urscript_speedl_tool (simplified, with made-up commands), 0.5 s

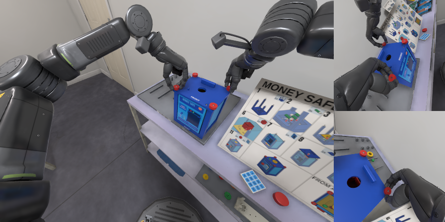R 228 250 353, 1 100 -1, 31 0 95, 19, tips 10 28 124, 25 59 125, 6 63 126, -10 43 56, -22 42 51. L 27 252 372, 2 100 -1, -100 2 -3, 14, tips 28 -32 123, 22 -66 126, 4 -56 123, -10 -43 56, -22 -42 51. Base. Head 12 38. Camera 470, -2 73 68, 100 3 0

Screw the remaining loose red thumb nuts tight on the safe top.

right: speedl(in_tool([0.000, 0.000, -0.002, 0.00, 0.00, 0.00]), a=5)
right: rq_move(181)
right: set_thumb([0.007, -0.005, 0.000])
right: set_index([-0.001, 0.017, 0.000])
right: set_middle([0.000, 0.008, 0.000])
right: set_ring([0.000, -0.006, 0.016])
right: set_little([0.000, -0.004, 0.009])
left: speedl(in_tool([0.000, -0.001, 0.000, 0.00, 0.00, 0.00]), a=5)
left: rq_move(181)
left: set_thumb([-0.020, 0.011, 0.002])
left: set_index([0.005, -0.003, -0.002])
left: set_middle([0.003, -0.023, 0.003])
left: set_ring([0.000, 0.006, 0.015])
left: set_little([-0.001, 0.002, 0.009])
set_base([0.000, 0.000, 0.000])
set_head([0.00, 0.00])
